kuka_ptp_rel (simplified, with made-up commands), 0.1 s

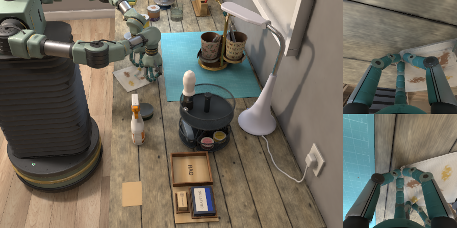R joints 87 20 -94 64 -122 101 32, 617 -144 17, 0 0 -100, -95 32 0, 6, tips 0 -5 147, 11 8 147, -13 8 145. L joints 91 4 -102 70 -114 94 -12, 555 -20 17, 0 0 -100, 66 -75 0, 7, tips 0 17 146, 7 -2 147, -10 -3 147. Torso joints 241. Base. Camera 578 -1495 1065, 7 72 -69, 100 -9 0

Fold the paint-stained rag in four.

R: PTP_REL {A1 0.01, A2 0.03, A3 0.00, A4 0.09, A5 -0.01, A6 0.00, A7 0.06}
R: GRIP(4.4)
L: PTP_REL {A1 0.01, A2 0.02, A3 0.01, A4 0.08, A5 -0.01, A6 0.00, A7 0.06}
L: SET_thumb({thumb_x 0.0, thumb_y -2.1, thumb_z -1.6})
L: SET_index({index_x -2.6, index_y 1.7, index_z -2.4})
L: SET_middle({middle_x 2.6, middle_y 1.8, middle_z -2.4})
